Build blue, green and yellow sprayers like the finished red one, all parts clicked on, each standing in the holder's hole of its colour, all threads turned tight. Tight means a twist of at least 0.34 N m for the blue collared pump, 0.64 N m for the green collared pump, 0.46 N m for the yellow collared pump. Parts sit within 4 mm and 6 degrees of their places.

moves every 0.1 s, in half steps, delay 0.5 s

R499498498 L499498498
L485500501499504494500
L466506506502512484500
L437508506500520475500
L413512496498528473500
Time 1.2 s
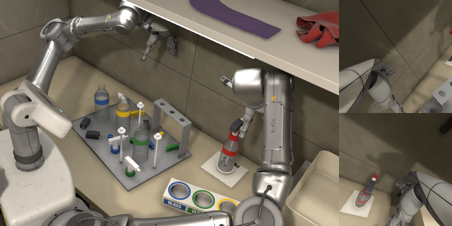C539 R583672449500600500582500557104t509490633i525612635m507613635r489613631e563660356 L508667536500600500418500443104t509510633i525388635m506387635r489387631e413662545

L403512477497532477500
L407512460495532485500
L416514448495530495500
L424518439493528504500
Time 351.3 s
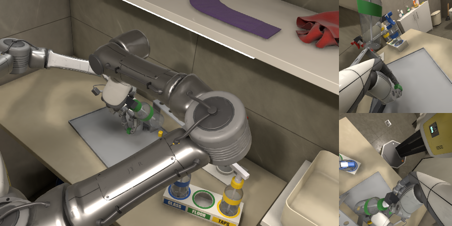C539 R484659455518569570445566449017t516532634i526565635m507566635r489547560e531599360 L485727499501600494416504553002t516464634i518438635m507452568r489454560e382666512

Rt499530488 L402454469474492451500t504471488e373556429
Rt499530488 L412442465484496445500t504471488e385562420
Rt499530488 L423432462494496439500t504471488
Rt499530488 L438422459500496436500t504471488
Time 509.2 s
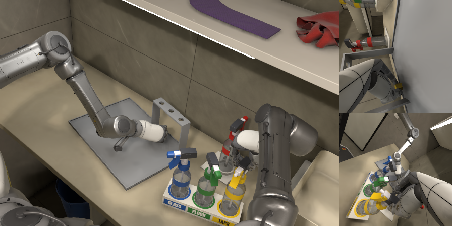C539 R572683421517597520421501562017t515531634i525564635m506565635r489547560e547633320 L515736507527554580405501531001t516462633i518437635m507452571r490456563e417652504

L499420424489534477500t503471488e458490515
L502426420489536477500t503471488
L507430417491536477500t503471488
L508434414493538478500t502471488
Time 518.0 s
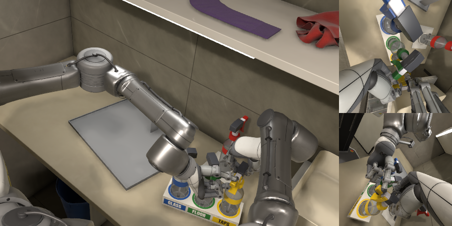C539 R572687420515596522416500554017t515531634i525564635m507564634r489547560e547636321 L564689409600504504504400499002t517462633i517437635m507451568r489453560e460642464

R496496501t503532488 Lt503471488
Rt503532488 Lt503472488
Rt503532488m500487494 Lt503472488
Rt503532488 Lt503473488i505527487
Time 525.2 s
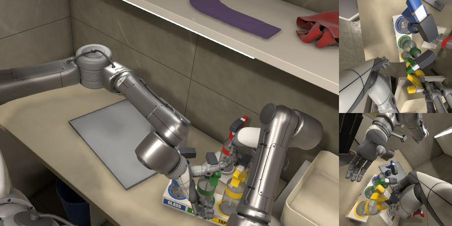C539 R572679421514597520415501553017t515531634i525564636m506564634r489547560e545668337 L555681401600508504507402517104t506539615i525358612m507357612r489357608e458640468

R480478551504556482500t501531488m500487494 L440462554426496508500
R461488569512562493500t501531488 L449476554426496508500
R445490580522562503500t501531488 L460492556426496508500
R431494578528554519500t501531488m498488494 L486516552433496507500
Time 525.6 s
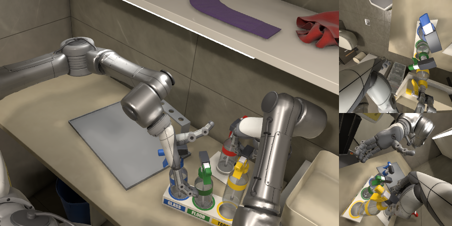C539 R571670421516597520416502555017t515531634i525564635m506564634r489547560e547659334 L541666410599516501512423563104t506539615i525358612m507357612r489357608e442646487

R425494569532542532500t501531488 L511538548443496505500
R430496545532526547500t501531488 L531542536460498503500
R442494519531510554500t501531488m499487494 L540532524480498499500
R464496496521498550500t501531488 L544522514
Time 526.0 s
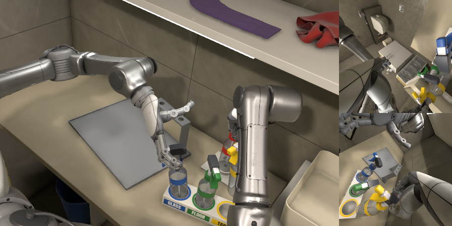C539 R569665430531594514442507581017t515531634i525564635m508564634r489547560e547659334 L529658420597522493514467593104t506539615i525358612m507357612r489357608e425663498

R484500482514492538500t501531488 L544516514
R493500484507494522500t501531488 L543512516
Rt501531488 L543510518
Rt501531488 L539508517
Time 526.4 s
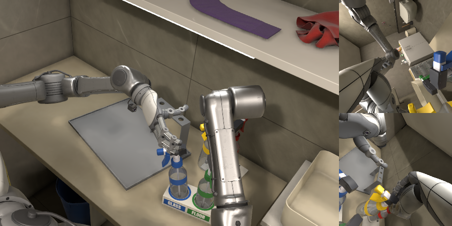C539 R554664445517595525472480594017t515531634i525564635m507564634r489547560e545669338 L530663430596523486513508599104t506539615i525358612m507357612r489357608e417687494

Rt501531488 L532508514
Rt501531488 L519504506
Rt501531488
Rt501531488
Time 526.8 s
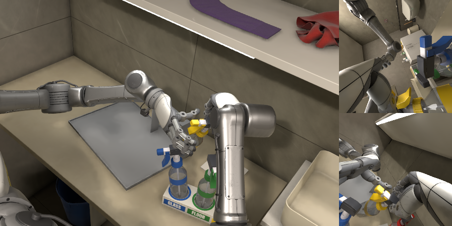C539 R548664444489593536478462590017t515531634i525564635m507564635r489547560e543677335 L540668434596522485513510599104t506539615i525358612m507357612r489357608e422691489

Rt501531488i497483493 L496498501500500500500
Rt501531488 L496498501
Rt501531488
Rt501531488
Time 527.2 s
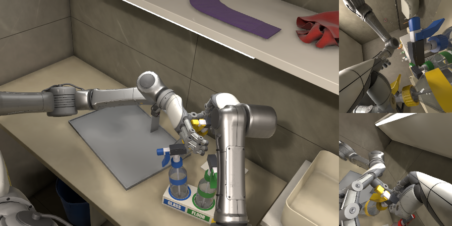C539 R548664444488593536478462590017t515531634i525564635m507564634r489547560e543677335 L548670437596522485513510599104t506539615i525358612m507357612r489357608e427691485

Rt501531488
Rt501531488
R496498499t501531488
Rt501531488
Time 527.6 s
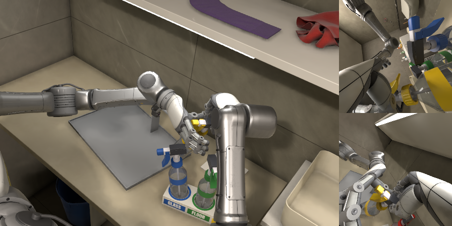C539 R548664444489593536478462590017t515531634i525564635m507564634r489547560e543677335 L548670437596522485512510599104t506539615i525358612m507357612r489357608e427691485

Rt501531488
Rt501531488
Rt501531488
Rt503540482i496478490m498483491 L500498500
Rt504546476i496474488m498480489 L509502504500500498500
Rt505548475i497473487m498478488 L515504508
R496498501t505548475i500473488m499478488 L515504508
R494496501t504548475i498472487 L509502504
R492496500500498500500t504548475m497479489 L505500503
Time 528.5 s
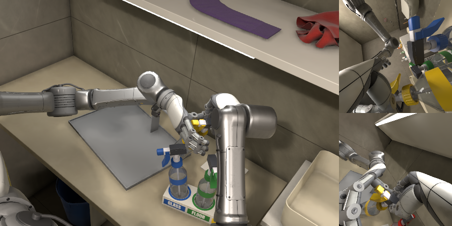C539 R548664444489593536478462590017t515531634i525564635m507564634r489547560e543677335 L548670437596522486512510599104t506539615i525358612m507357612r489357608e427691485

R490494498t504548475m496480490 L503500503
R486494497t504549475 L507502506
R484492498500500502500t505549475m495481491 L510504509
R482492498t505549474 L514504509500502502500
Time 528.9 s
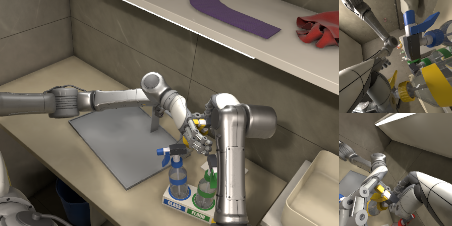C539 R548665444489593536478462590016t515532634i524564635m508564634r489547560e543677335 L551671438596522485513510599104t506539615i525358612m507357612r489357608e429691484

R480492497501498502500t507549474i496475488m494478488 L518504510
R476492497t507549474 L520506511
R478492497t507549474 L519506508497502503500
Rt507550474
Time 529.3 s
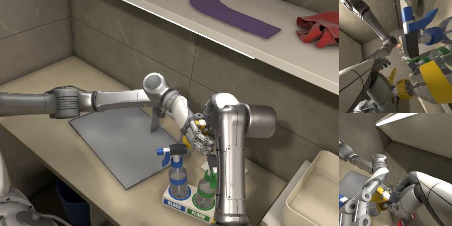C539 R548664444489593536477463590016t515531634i525563635m511564634r489547560e543677335 L552671438597521486512510599104t506539615i525358612m507357612r489357608e430691483

Rt507550474m499478488
Rt507550474
Rt507550474
R478492497500498502500t507550474
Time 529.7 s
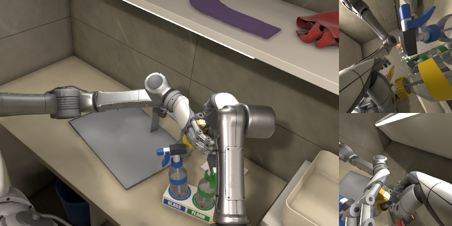C539 R547664444488592536478462590016t515531634i526563635m507563635r489547560e543677334 L553671439597521486512509599104t506539615i525358612m507357612r489357608e431691483

Rt507550474
Rt507550474
Rt507550474 L518506510
Rt507550474 L520506511
Rt507550474
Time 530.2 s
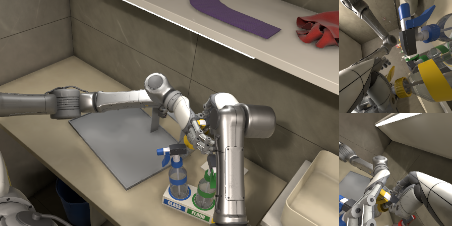C539 R547664444488592536478462590016t515530634i526562635m506563635r489547560e543677334 L553671439597521486512510599104t506539615i525358612m507357612r489357608e431691483

Rt507550474
Rt507550474
Rt507550474
Rt507550474
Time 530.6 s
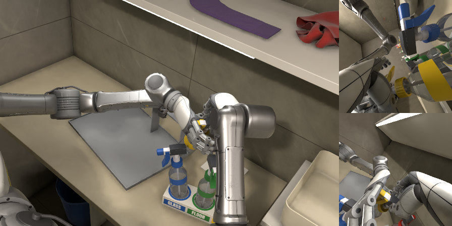C539 R547664444488592536478462590016t515530634i526563635m506563635r489547560e543677334 L553671439597521486512510599104t506539615i525358612m507357612r489357608e431691482

Rt507550474
R480492499t507550474 L514504509
R486494499t507550474 L507502506499502504500
R490496500t507550474 L501500502500502502500
R494498499t507550474 L498498500
R498500500500500500500t507550474 L495496497
R500500500t507550474 L489494495500502502500
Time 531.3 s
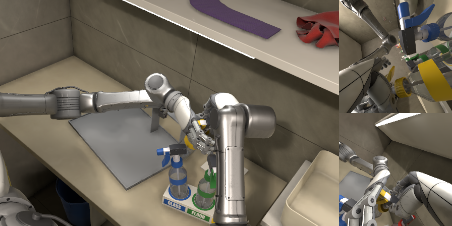C539 R547664444488592536478462590016t515530634i526562635m506563635r489547560e543677334 L553671439597521486512510599104t506539615i525358612m507357612r489357608e431691482

R500500500t507550474 L479492493
Rt507550474 L471490491e489510504
Rt507550474 L460488487498500500500e482512508
Rt507550474 L447486480
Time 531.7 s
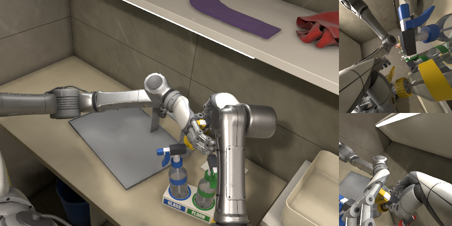C539 R547664444487592536477462590016t515531634i527563635m506563635r489547560e543677335 L553671439597521487512509599104t506539615i525358612m507357612r489357608e430691483

Rt507550474 L436482477
Rt507550474 L432482476
Rt507550474 L438482477
Rt507550474 L449486480
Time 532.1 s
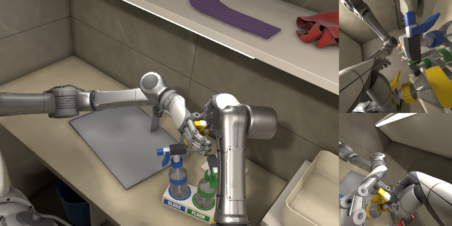C539 R548665444488592536477462590016t515531634i527563635m506563635r489547560e543677335 L549670437597522486512509599104t506539615i525358612m507357612r489357608e429691484

Rt507550474 L462490485
Rt507550474
Rt507550474 L492496498
Rt507550474
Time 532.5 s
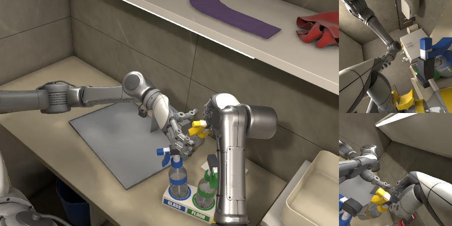C539 R548665444488592536477462590016t515531634i527563635m506563635r489547560e543677335 L536667433597522487511510599104t506539615i525358612m507357612r489357608e420691490

Rt507550473
Rt507550473 L498498500
Rt507550473
Rt507550474 L489498502
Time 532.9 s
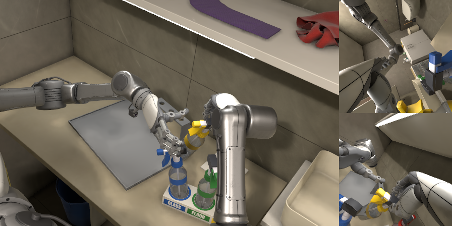C539 R548665444488592536477462590016t515531634i527563635m506563635r489547560e543677335 L530665430597522487512510599104t506539615i525358612m507357612r489357608e416690493

Rt507550474 L470502507500498502500
Rt507550474 L445504514500496502500
Rt507550474 L421508521500494502500
Rt508550474 L417508522499494504500
Rt508550474 L434506518499496504500
Rt508550474 L461504509
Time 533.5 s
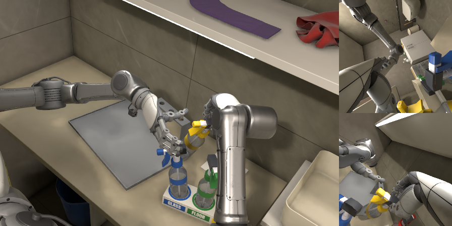C539 R548665444488592536477462590016t515531634i527563635m506563635r489547560e543677335 L529666431597522486512510599104t506539615i525358612m507357612r489357608e415690493

Rt508550474 L483502502
R500498498t508550474
Rt508550474
Rt508550474
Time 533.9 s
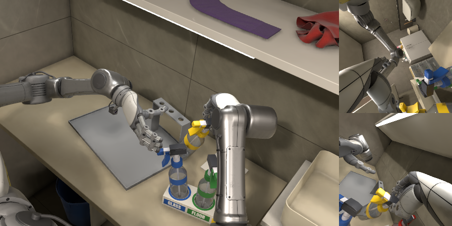C539 R548665444488592536477462590016t515531634i527563635m506563635r489547560e543677335 L514667435597524491507511599104t506539615i525358612m507357612r489357608e402690499

Rt508550474
Rt508550474
Rt508550474
Rt508550474 L499498498
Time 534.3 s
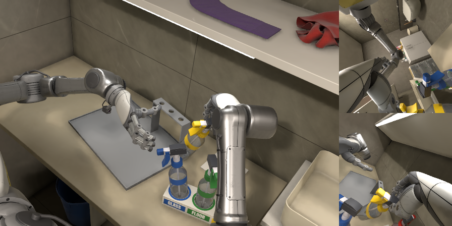C539 R548665444488592536477462590016t515531634i527563635m506563635r489547560e543677335 L511668436597524491507511599104t506539615i525358612m507357612r489357608e397690501

Rt508550474
Rt508550474
Rt508550474m499477487
Rt508550474
Rt508550474 Lt500499501i499502503m500505502r500500501
Rt508550474 Lt501492507i496510511m498530509r498513507
Rt508550474 Lt501482513i493521518m498571500r497561511
Rt508550474 Lt502477515i493523517m500582477r499592483
Rt508550474 Lt502479511i495521512m502563464r501579457
